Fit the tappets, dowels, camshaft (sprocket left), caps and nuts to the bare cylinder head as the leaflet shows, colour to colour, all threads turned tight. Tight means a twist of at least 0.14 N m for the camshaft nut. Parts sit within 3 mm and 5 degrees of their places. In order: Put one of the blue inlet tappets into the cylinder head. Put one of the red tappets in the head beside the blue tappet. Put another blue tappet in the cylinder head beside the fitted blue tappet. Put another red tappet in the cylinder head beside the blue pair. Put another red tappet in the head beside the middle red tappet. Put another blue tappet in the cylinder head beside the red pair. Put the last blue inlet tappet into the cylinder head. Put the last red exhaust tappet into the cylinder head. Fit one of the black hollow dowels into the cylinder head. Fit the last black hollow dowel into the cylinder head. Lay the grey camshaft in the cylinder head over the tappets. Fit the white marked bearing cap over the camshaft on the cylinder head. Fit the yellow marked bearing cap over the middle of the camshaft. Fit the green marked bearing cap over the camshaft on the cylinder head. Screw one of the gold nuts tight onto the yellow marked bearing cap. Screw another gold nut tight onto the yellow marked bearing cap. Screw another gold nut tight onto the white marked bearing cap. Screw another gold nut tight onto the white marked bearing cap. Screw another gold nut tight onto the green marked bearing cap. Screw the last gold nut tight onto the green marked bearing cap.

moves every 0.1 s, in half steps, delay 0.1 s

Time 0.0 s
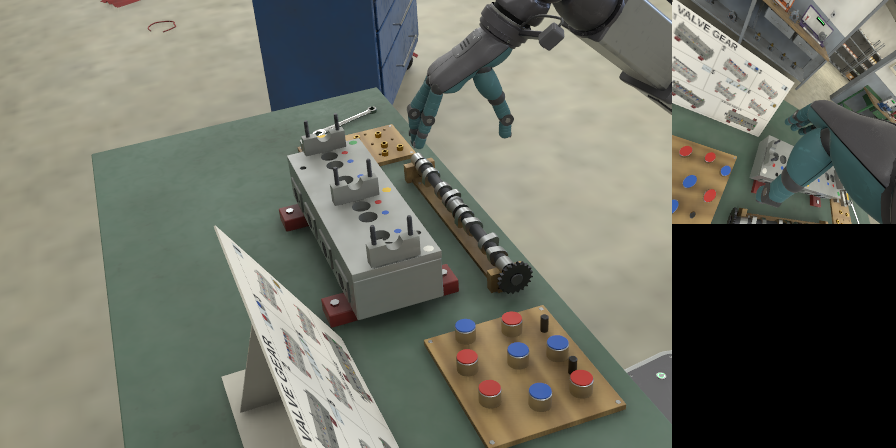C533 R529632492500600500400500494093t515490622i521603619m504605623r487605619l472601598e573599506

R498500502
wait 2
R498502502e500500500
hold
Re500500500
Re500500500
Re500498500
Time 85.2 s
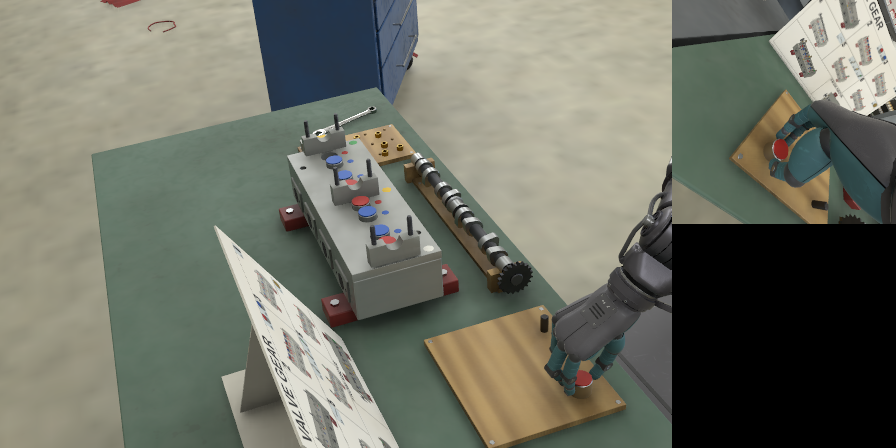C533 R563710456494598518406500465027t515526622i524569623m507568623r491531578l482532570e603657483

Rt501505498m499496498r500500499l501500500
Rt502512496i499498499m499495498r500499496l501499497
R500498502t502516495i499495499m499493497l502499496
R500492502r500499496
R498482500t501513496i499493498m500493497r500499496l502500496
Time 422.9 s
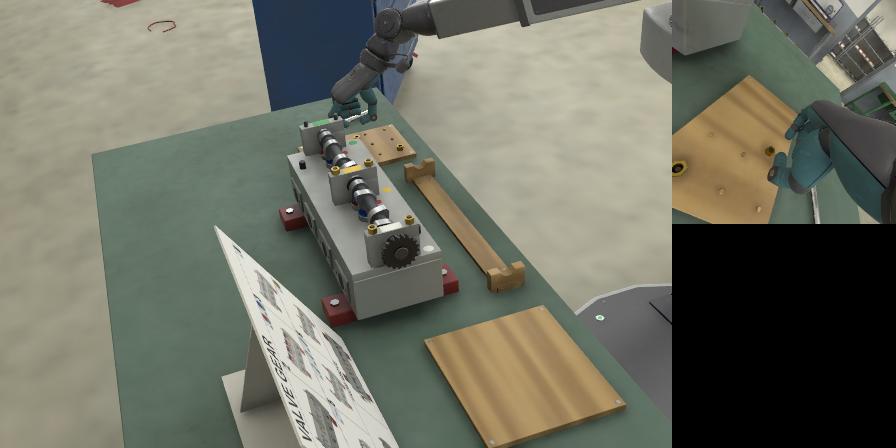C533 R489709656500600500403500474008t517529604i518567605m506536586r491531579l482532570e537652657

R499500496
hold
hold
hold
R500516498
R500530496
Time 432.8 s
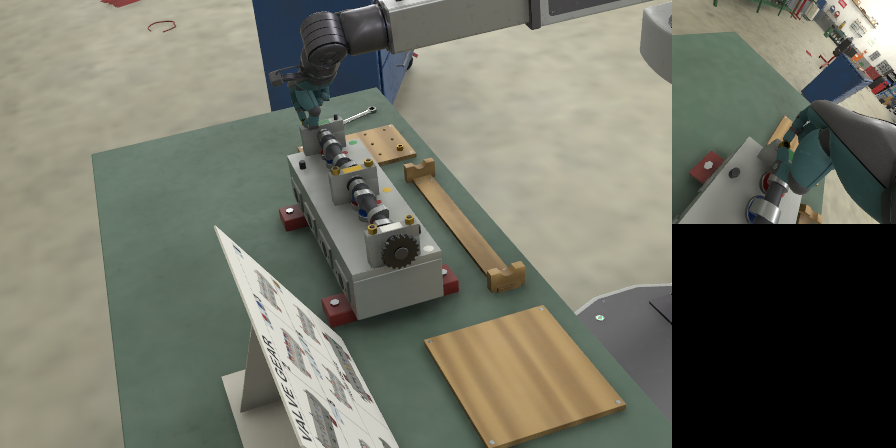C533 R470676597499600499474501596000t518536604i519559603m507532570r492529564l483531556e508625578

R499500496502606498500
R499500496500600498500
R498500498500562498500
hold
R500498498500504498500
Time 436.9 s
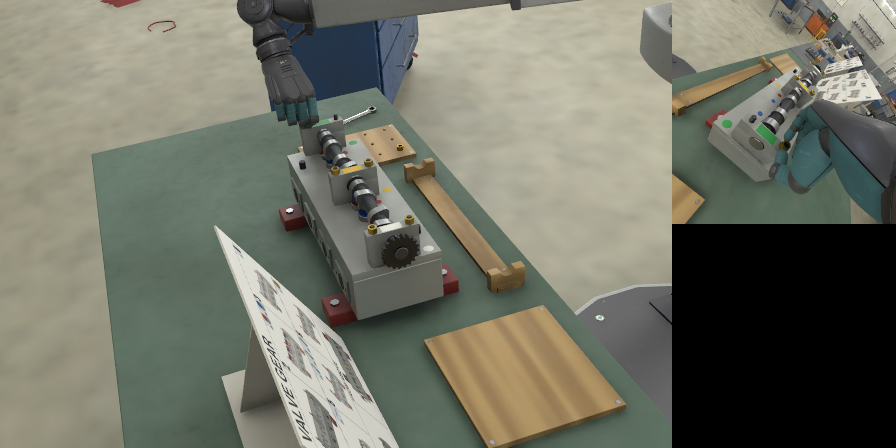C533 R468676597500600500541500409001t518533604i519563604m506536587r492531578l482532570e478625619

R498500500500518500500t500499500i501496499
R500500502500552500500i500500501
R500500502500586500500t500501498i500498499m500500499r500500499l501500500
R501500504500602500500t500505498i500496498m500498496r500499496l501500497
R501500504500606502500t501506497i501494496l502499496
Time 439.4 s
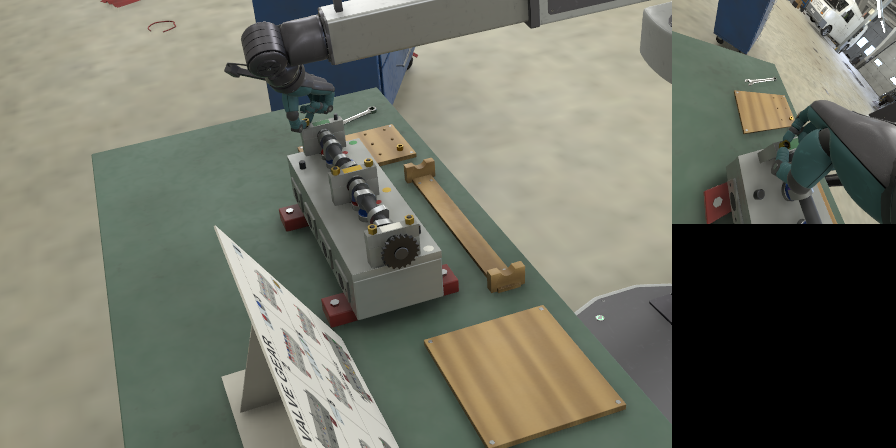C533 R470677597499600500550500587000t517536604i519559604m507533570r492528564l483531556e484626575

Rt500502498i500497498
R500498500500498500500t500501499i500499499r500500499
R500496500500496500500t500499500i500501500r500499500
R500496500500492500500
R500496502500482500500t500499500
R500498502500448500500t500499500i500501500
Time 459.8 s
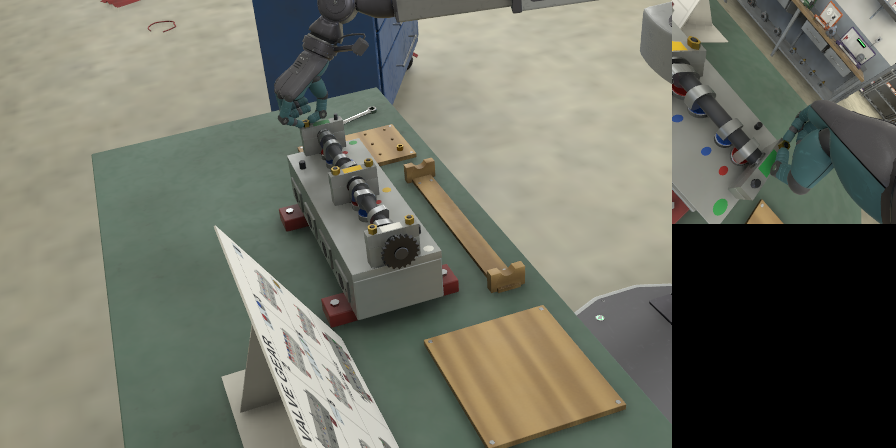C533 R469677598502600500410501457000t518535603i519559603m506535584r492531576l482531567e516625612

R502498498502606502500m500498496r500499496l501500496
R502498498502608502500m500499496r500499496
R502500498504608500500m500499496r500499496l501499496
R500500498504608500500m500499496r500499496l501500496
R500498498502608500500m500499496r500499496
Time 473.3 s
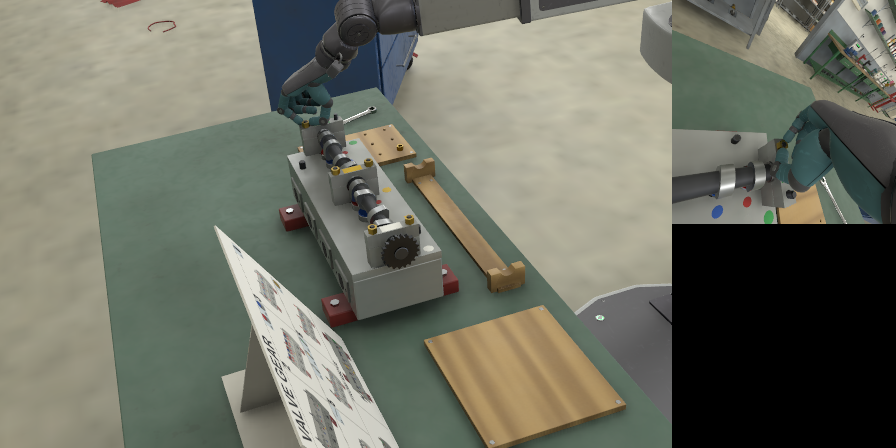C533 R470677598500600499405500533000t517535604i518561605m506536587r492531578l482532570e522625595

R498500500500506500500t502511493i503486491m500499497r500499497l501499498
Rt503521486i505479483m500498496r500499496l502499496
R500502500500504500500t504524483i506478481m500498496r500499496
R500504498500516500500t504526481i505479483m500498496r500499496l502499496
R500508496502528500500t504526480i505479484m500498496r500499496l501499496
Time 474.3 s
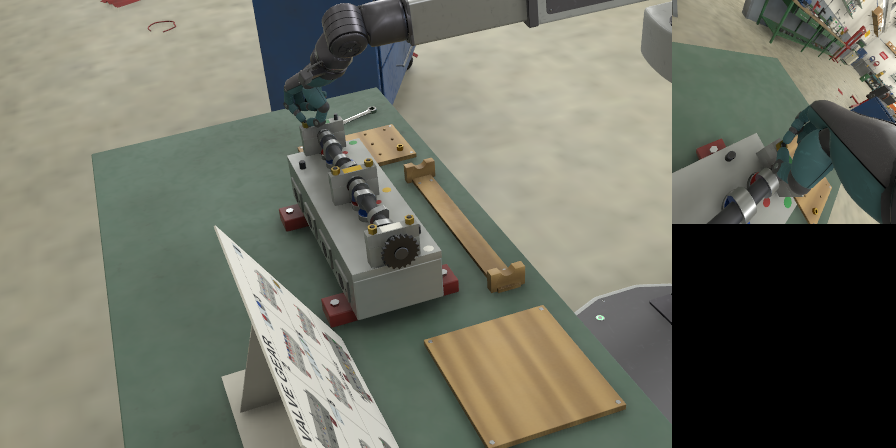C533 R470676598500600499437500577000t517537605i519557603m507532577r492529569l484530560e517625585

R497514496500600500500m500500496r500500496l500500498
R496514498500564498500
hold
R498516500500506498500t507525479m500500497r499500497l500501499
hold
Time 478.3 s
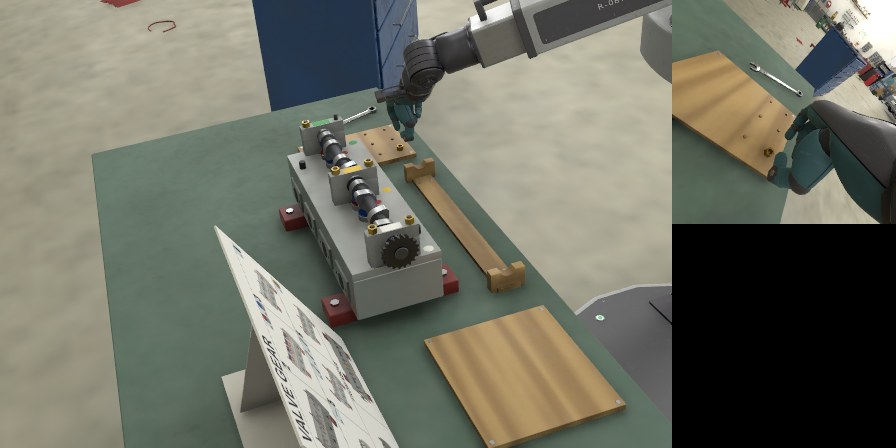C533 R513709641500600500470500595008t518529604i518567605m506536587r491531578l482532570e549651613

R495530495500502498500
R496526498
R498524498
R498520498
R498510500
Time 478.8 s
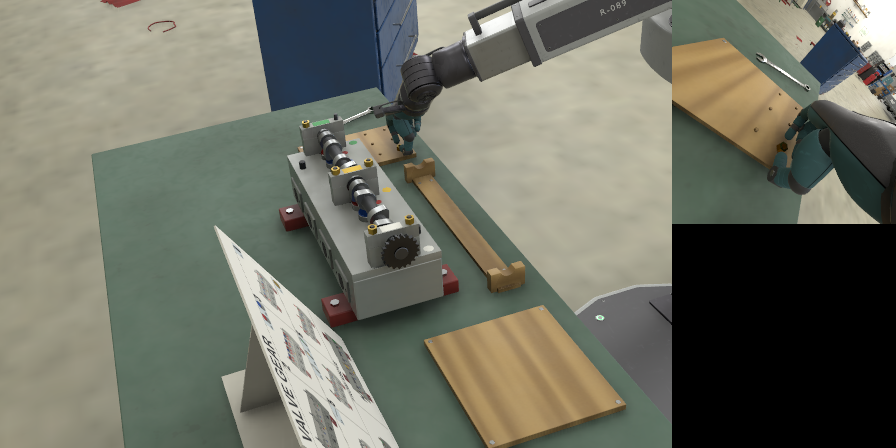C533 R513717640501600500471500596008t518529604i518567605m506536587r491531578l482532570e547658613

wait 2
Rt500503500i500497500
Rt500505500i501496500
hold
Rt500503500i501496500
Rt500502500i500496499
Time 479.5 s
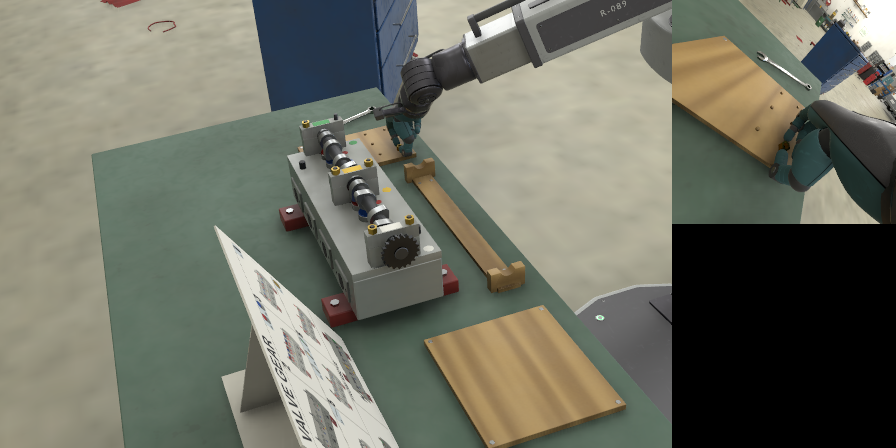C533 R513718640500600500471500596002t518533604i519563604m506536587r491531578l482532570e547659613

Ri500495499
Rt500502500i500495499
Rt500500499i500499499
Rt501503498i501497498m500499496r500499497l501500498
Rt501504497m500498496r501499496l502499496
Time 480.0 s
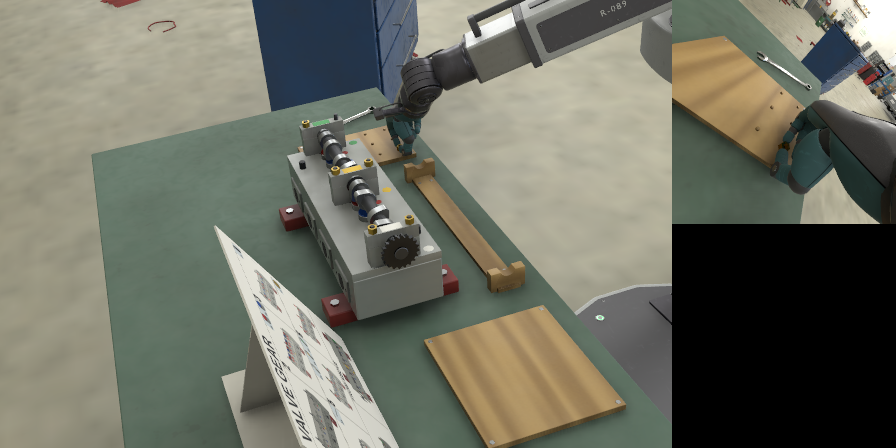C533 R513718640500600500471500596000t517534604i519559604m506536587r491531578l482532570e547659613

R498496500t501505498i501495498m500498496
R498486500t500504498m500498496r500499496l502499496
R498478500500496500500m500498496r500499496l501499496
R498472500500490500500m500499496r500499496l501499496
R496466498500482500500m500499496r500499496l501499496
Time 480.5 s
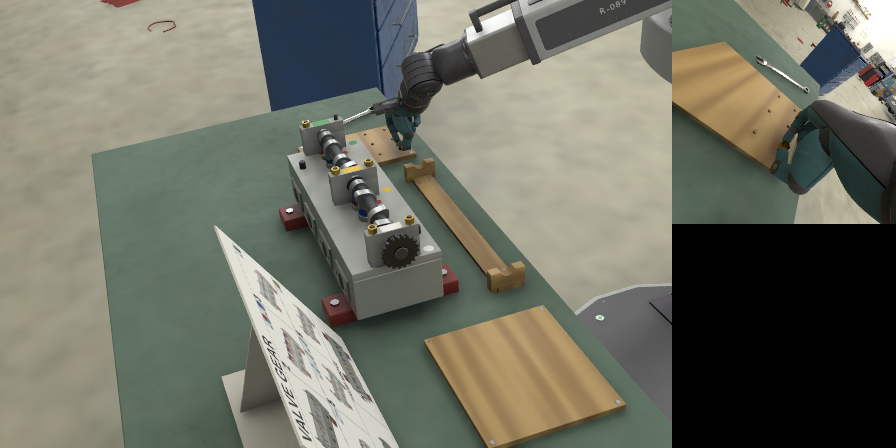C533 R512714640500600500468500595000t518536604i519559604m507533580r492529573l483531563e548656613

R493462493500472500500m500499496r500499496l501500496
R491460489500466500500m500499496r500499496
R489460489500464500500m500499496r500499496
R489458489500462500500m500499496r500500496l500501498
R488458486498464500500
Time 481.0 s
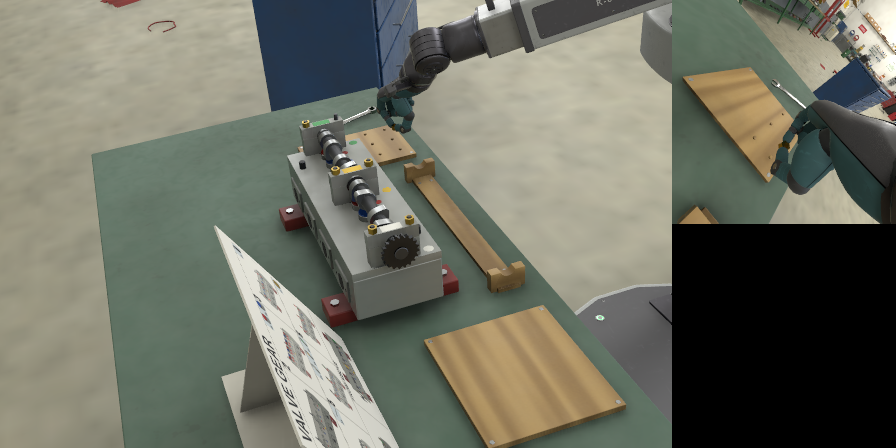C533 R510703637501600500442500582000t518536604i519559604m507532574r492528568l484530558e553647614

R488460486498464500500i501494497m500500497r500500497
R489460489500464502500
R489460489500464502500m500501498r500500497
R488460486500462500500
R488460486500462500500
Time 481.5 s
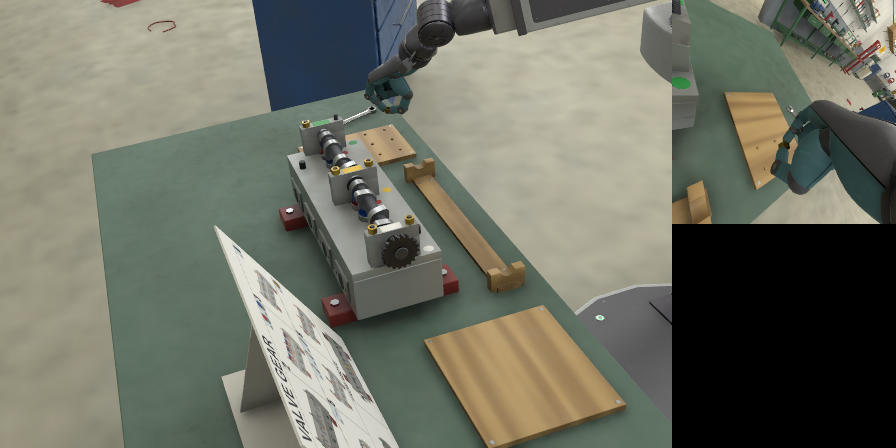C533 R508691634500600500417500556000t518536604i519559604m507532570r492528565l483531557e557637617

R488458486498464500500
R488460486498464500500
R488462486500464500500
R486462484500464500500
R484464482498462500500
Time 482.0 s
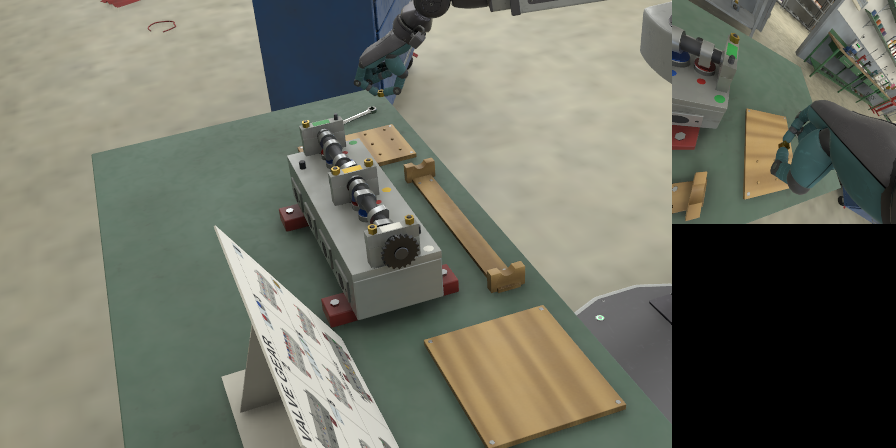C533 R505680630500600501403500524000t518536604i519559604m507533570r492528564l483531556e557628622

R482466480498462500500
R479470475500464500500
R477474473500464500500
R475478471498464500500
R474482469498464500500
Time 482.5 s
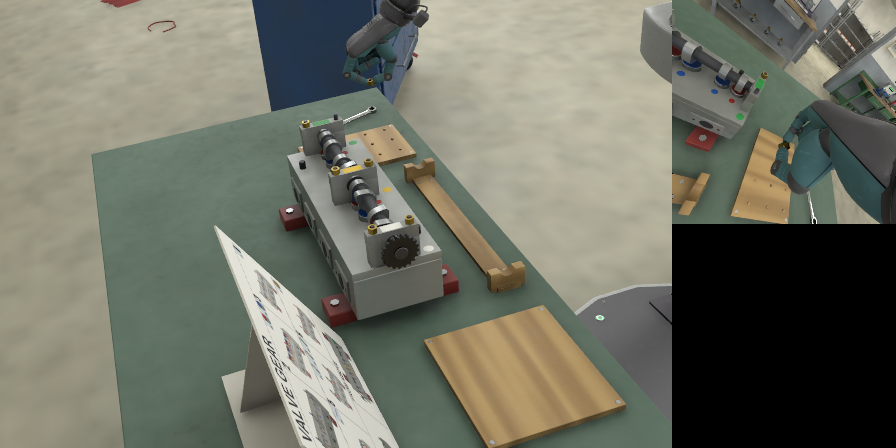C533 R499671623500600501401500488000t518536604i519559604m507533570r492528564l483531556e552621625

R472488466498462498500
R470492464498462498500
R470496466498464500500
R472498466500464500500
R470500466500464500500
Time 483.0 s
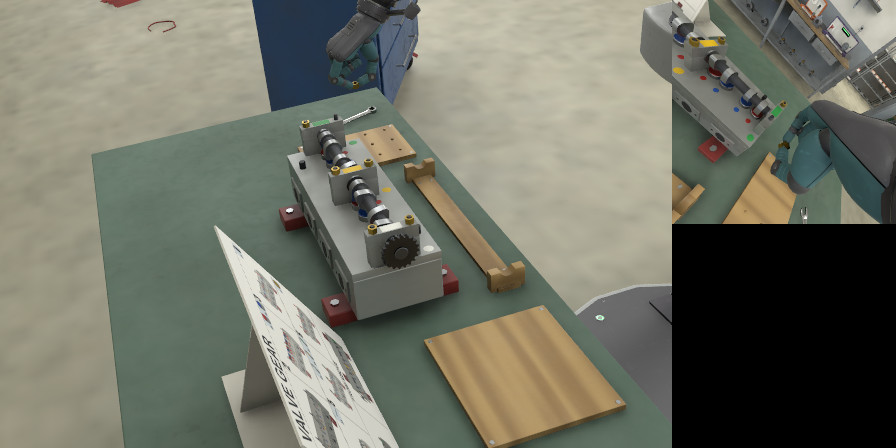C533 R492668614500600501411500454000t518536604i519559604m507533570r492528564l483531556e541618625

R470502464498464500500
R470502464498464500500
R472500466498464500500
R473500471500468500500
R481506477500476500500
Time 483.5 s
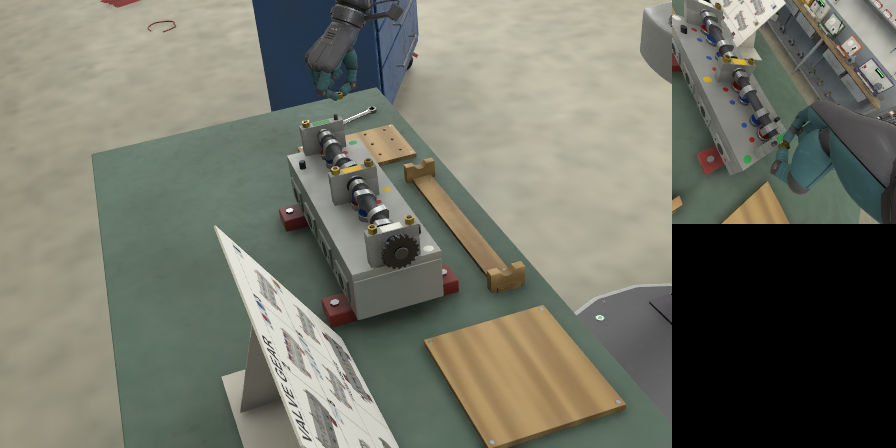C533 R484668604500600501432500427000t518536604i519559604m507533570r492528564l483531556e526618624

R490514487
R495516495498496500500
hold
R498502500
hold
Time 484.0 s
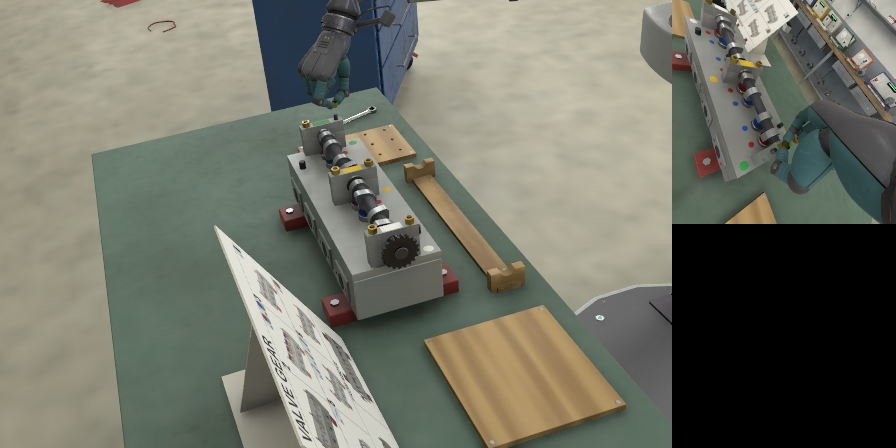C533 R482670602500600500439500421000t518536604i519559604m507533570r492528564l483531556e521620623

hold
R502510500
R504518500
R502516500
R498510500
R496506500
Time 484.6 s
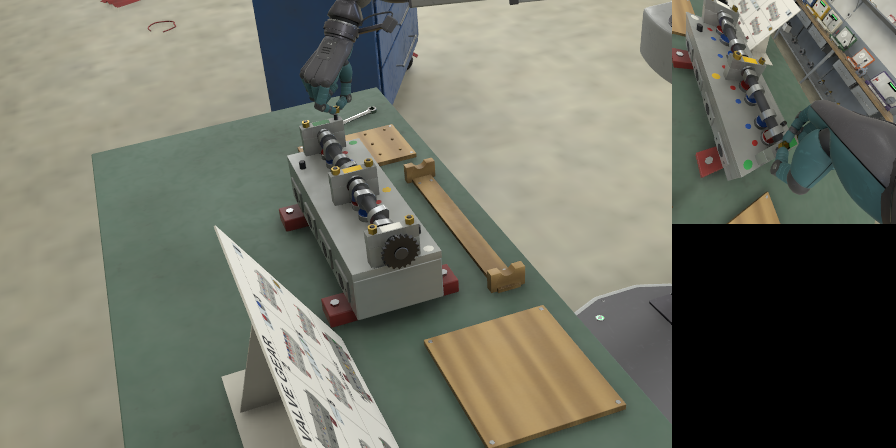C533 R483674602500600500439500421000t518536604i519559604m507533570r492528564l483531556e522622623

R496504500
R496504498
R496504498
R498506500
R498508500
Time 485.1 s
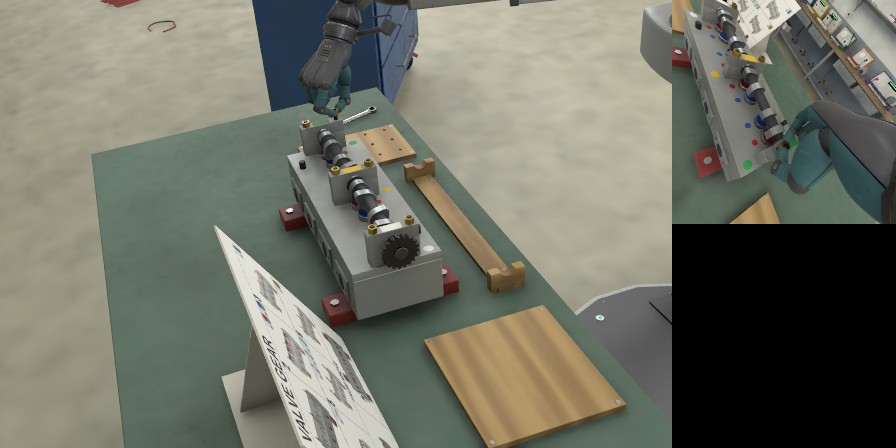C533 R482675602500600500439500421000t518536604i519559604m507533570r492528564l483531556e521623622

R498510500
R500508500
hold
hold
R498504500500542498500
R500504500500584498500
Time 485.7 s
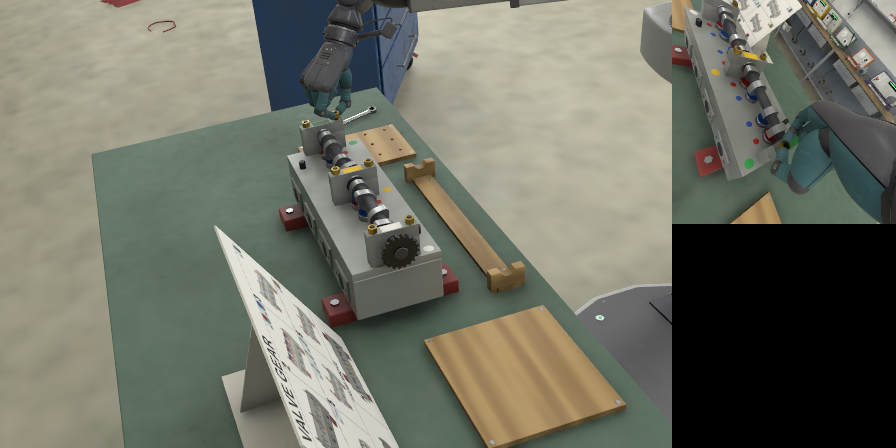C533 R482676602500600500439500421000t518536604i519559604m507533570r492528564l483531556e521625623

R502502500502598500500
R502502500502600502500
R502502498502600502500
R500502498502600502500
R500500498502600502500
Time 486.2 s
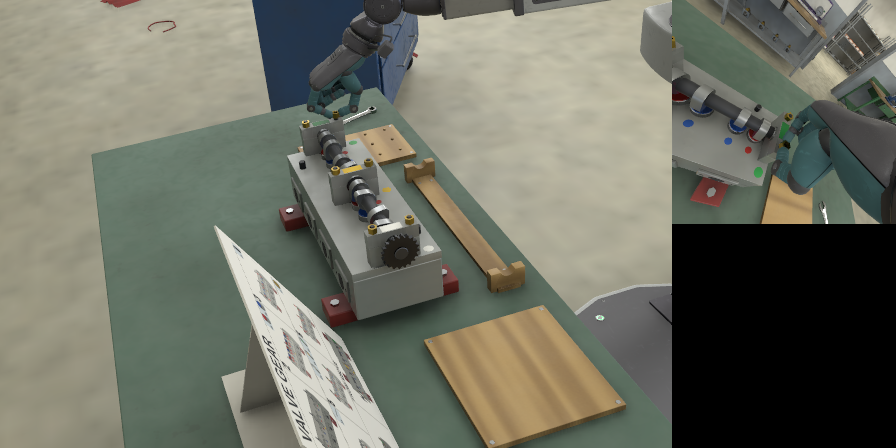C533 R483676602501600500400501496000t518536603i519559604m507533570r492528564l483531556e535624606

R500500498502600502500
R500502498502600500500
R500500498502600500500
R500500498504600500500
R498500498502600498500
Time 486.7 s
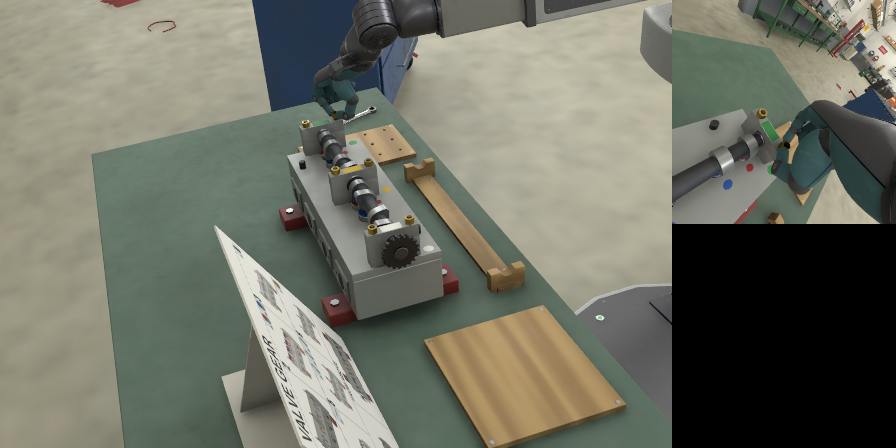C533 R483676602500600498439501579000t518536604i519559604m507533570r492528564l483531556e528624586

R498500498502600498500
R498500498502600498500
R498500498500598498500
R498500498500594498500
R498500498500558498500
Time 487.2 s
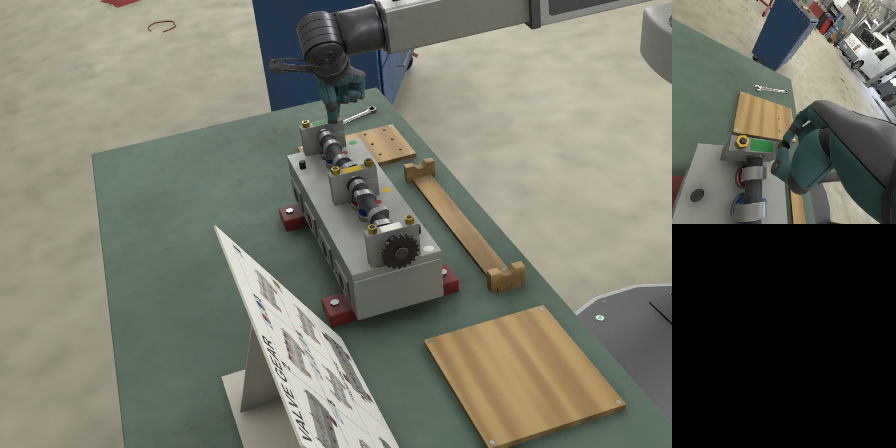C533 R484676601499600499528501596000t518536604i519559604m507533570r492528564l483531556e504625578

R498500500500520498500
hold
hold
R498498500500496500500t500502499i501495497
R500498500500492500500t500501500i500498499r500500499
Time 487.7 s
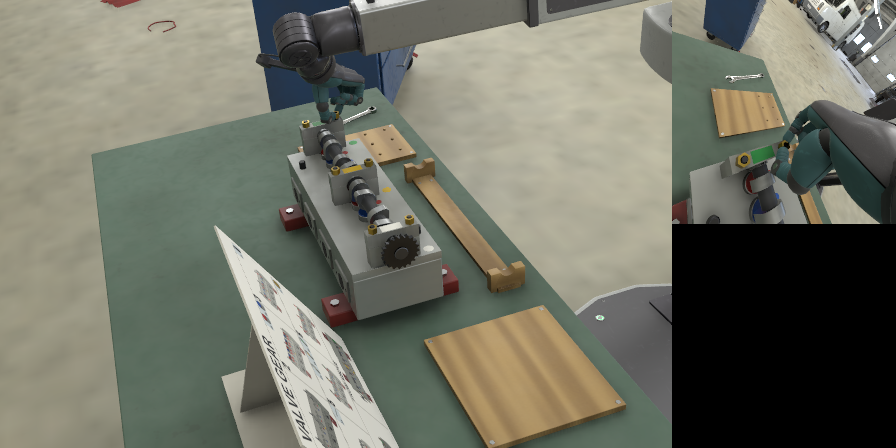C533 R483676601500600500552500585000t518536604i519559604m507533570r492528564l483531556e497625579

R500498500500486500500t500499500i500501500r500499500l499500500
R500498500500474498500r499500500l500500499
R500498500500442500500t500499499i500501500r500500499l501500500
R500496502500410500500t500499500r500501500l501500500
R500496502500394500500t500497500i500502500
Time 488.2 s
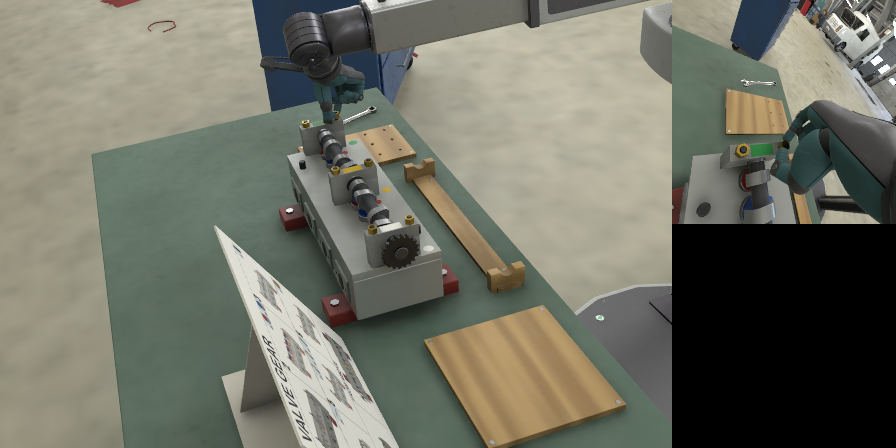C533 R483676601500600499528501596000t518535604i519562605m507533570r492528565l483531556e504624578

R500500502500390500500t500496501i500502500
R500500504500388502500t500497500i500502500
R500500504500390502500t500499500m500501506r500500503l500500505
R500500502500392502500m500502509l499500505
R498500502498392502500m500502509r499502509l499501507
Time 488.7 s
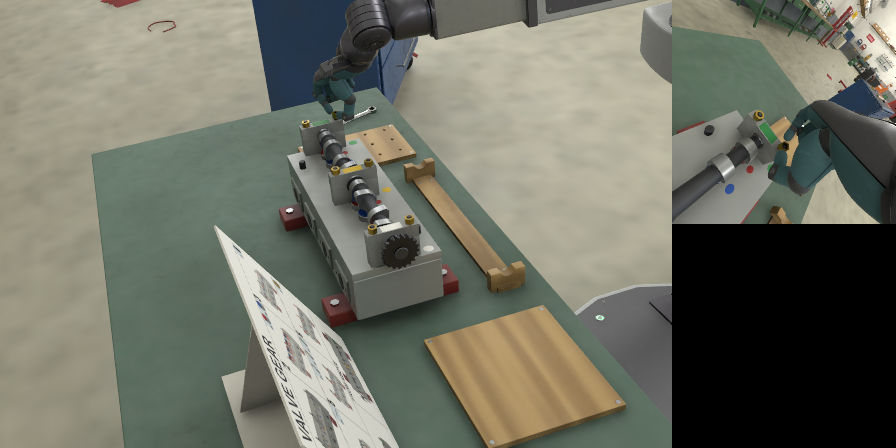C533 R483675601502600500432501573003t518531604i519564605m507533571r492528566l483531557e529624587

R498500504498392502500m500503508l500499507
R498500504498394502500m500502507r499501505l500501508
R496500501498394502500m499501506r500501505l500501507
R494500501496392501500i499500500m499501504r500501503
R496502501496392500500r500501502
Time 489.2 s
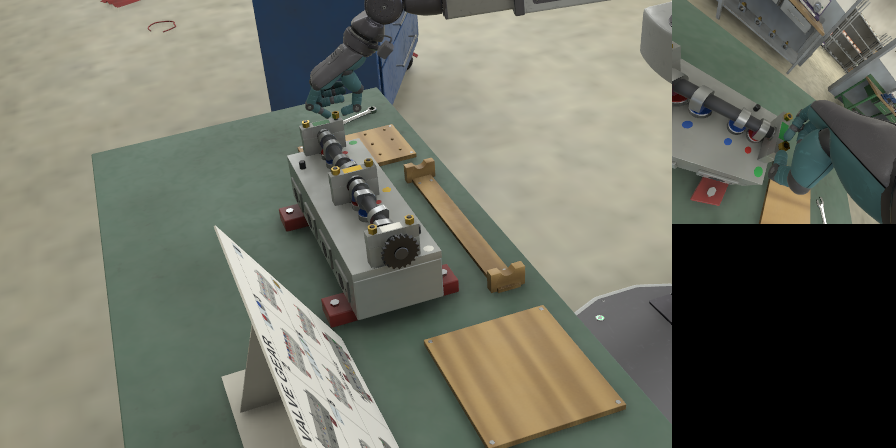C533 R483675602501600502402501480004t518531604i519564605m507536584r491530576l482531567e534624609

R496500500496390500500
R496500498496390498500m500500501
R496502500498390498500l500500501
R496502500498390498500
R496502498498390498500
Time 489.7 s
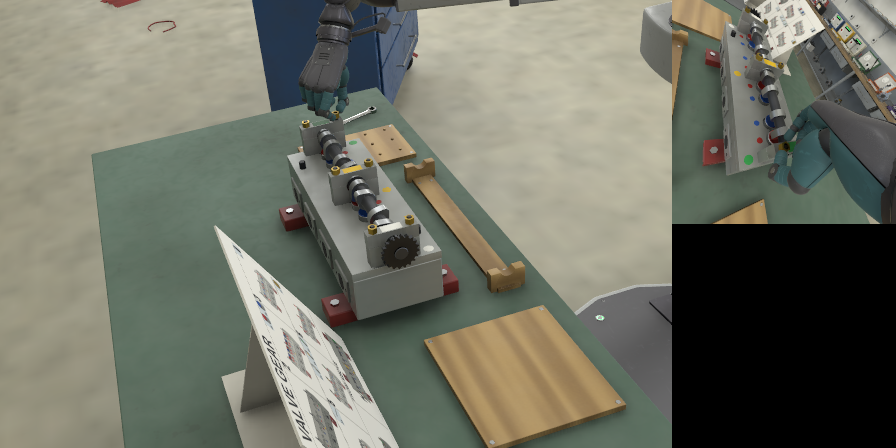C533 R482676601499600502468501405004t518531604i518564605m506536586r491531578l482532570e513624624

R497502496499392496500
R498502498499396496500
R498500500499432496500
hold
R500498500500496498500
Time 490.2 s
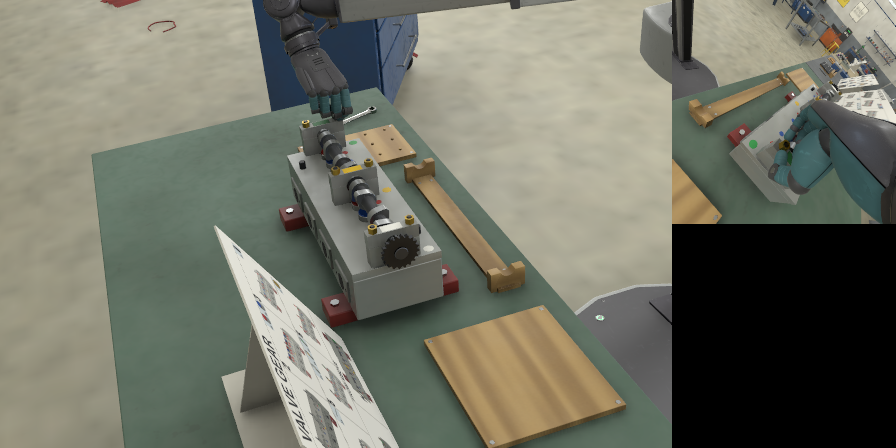C533 R482676601499600500555501417004t518531604i518564605m506536587r491531578l482532570e489625620

hold
Rt499501500i500498499
R500500500500502498500t500505500i501495499
R500500500500506498500t500505500
R500500500500514500500i501495499
R500500500500524500500t500498500i500499500
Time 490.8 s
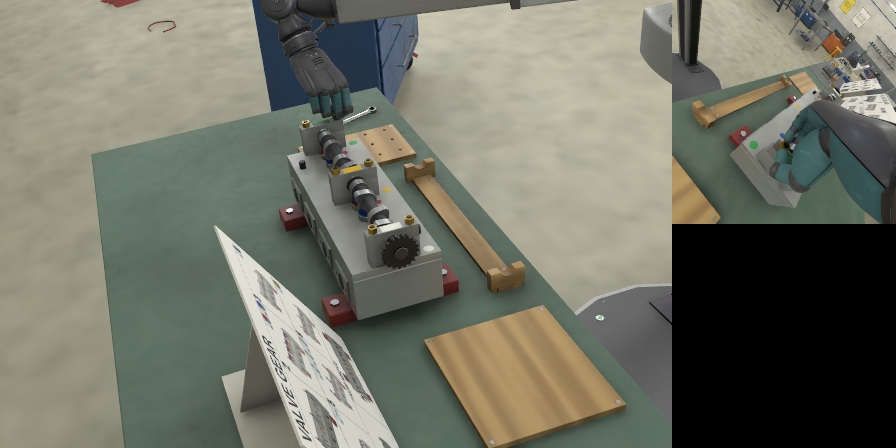C533 R482676601500600500554500416000t518535604i519561604m506536587r491531578l482532570e490625620

R500502500500554500500t500500499i500498499m500500499r500500499
R500502502502588502500t501503497i501496497m500499496r500499496l501500497
R500500504500606502500t501506497i501494497m500498496l502499496
R500498502500610502500m500498496r500499496
R502498502500610502500t501506498i501493497m501498496r500499496l502499496
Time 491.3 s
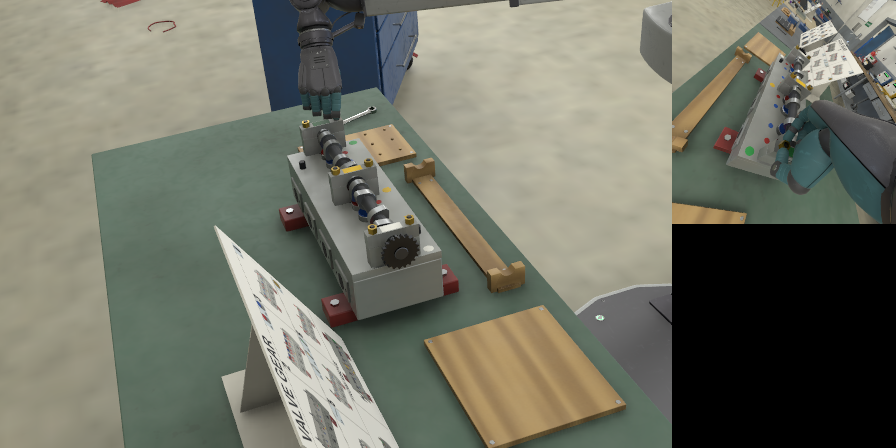C533 R482676601500600501496501400000t518535603i519559604m506535584r491531576l483532567e504625625

R502500502500610502500t500506497m501499496r500499496l501499496
R502500500500608502500m500499496r500499496l501499496
R504500500502608502500m500499496r500499496l501499496
R504500500502608502500m500499496r500499496
R502500498501606504500i501493496m500499496r500499496l500500498
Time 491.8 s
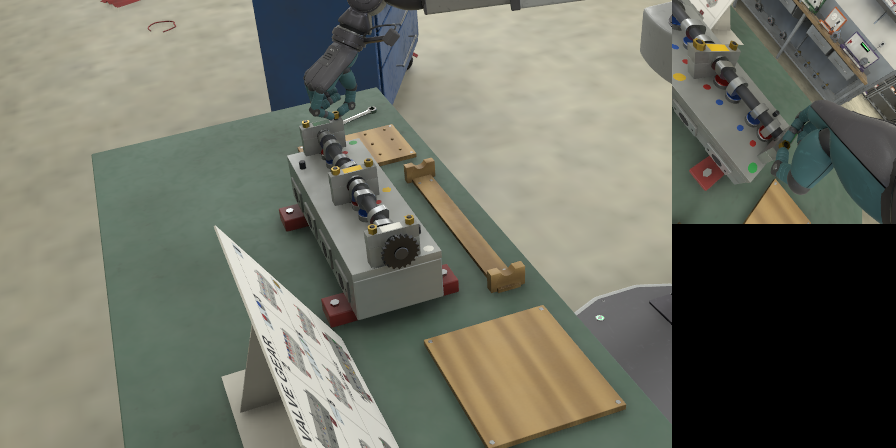C533 R483676602502600500412502453000t518536604i519559604m507533578r492529571l484530561e529625616

R502500496504602502500m500499496r500499496
R502498496504604502500m500499496r500499496l500501499
R500498498502606502500
R500500498502608500500m500500497r500500497l500501499
R500500496504608500500
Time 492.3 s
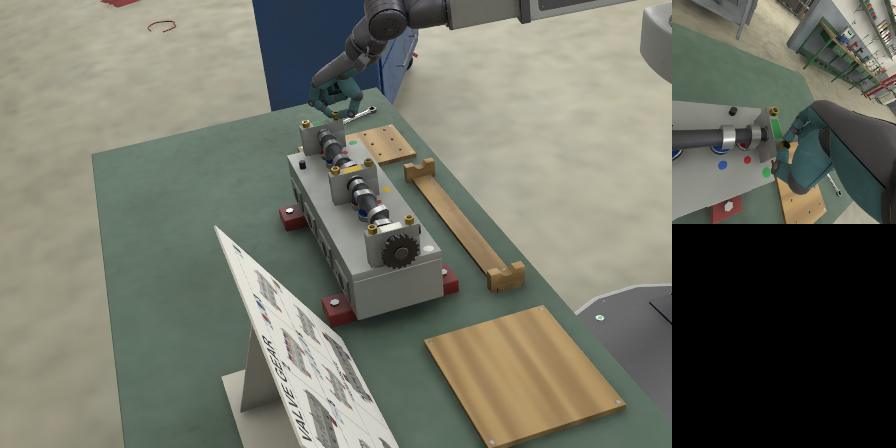C533 R483676602501600498413501550000t517536604i519559604m507532572r492528567l483530558e534625594

R499498496504610500500
R498498498502612498500
R498500498502610498500r500501498
R496500498502610498500
R496500498500608498500
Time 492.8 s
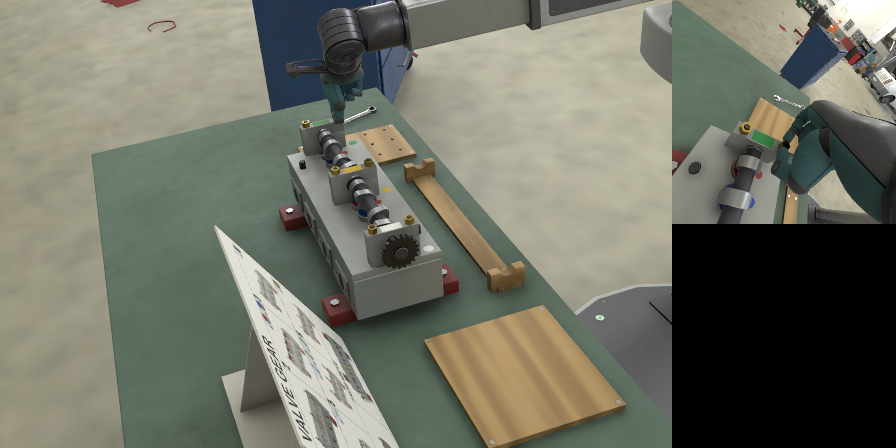C533 R484677601499600499499501600000t518536604i519559604m507532570r492528565l483531557e513625579

R498498498500576496500
R498498500500532496500
hold
hold
R498498500500496498500t501504498i501495497
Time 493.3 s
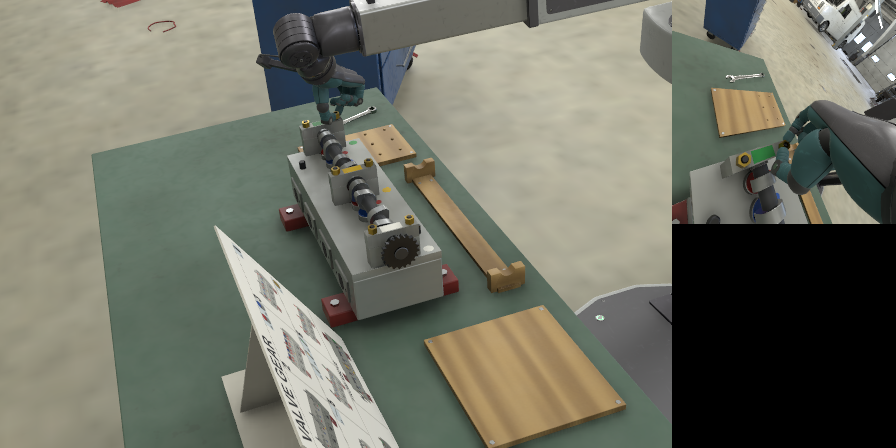C533 R483677601500600499552501585000t517536604i519559604m507532570r492529565l483531557e497625580

R498496500500490500500t500501499i500499499r500500499
R498496500500484500500t500499500i500501500r500499500
R500496500500472500500r499500500
R500496502500440500500t500498500r500501500
R500498502500408500500i500501500r500501500
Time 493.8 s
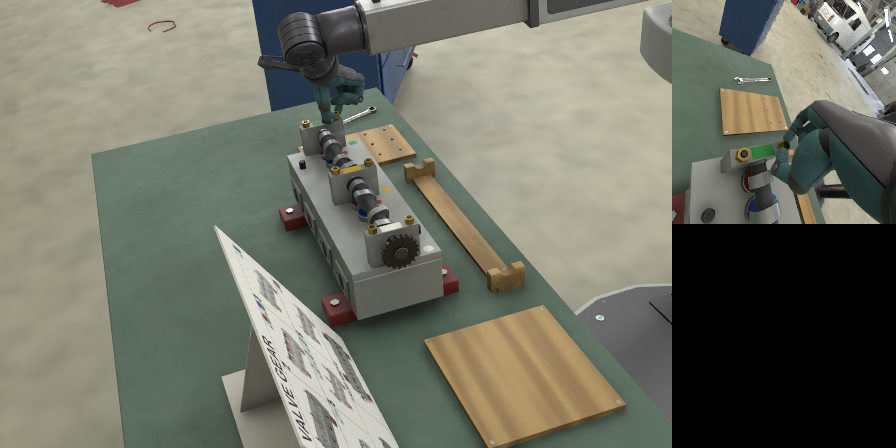C533 R483676601500600499540501592000t518535604i518561605m507532570r492528565l483531557e500625579

R502498502500394500500t500496500i500503500
R502500502502390500500t500497500r500500499
R500500502500390502500t500498500m500500502r500500501l500500501
R500500502500390502500m500502508r499500503l500500502
R500500502500392502500m500503512l500500508
